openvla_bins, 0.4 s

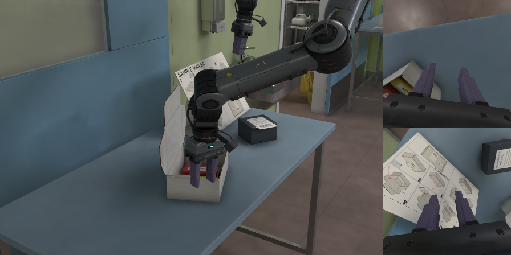R 199 -325 1931, -15 94 30, 40 33 -85, 32. L 31 141 1230, -3 92 38, -81 20 -56, 44. Base. Camera 1574, -2 -93 -37

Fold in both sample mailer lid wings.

93 159 74 129 93 113 118 118 97 126 132 161 138 120 128 128 128
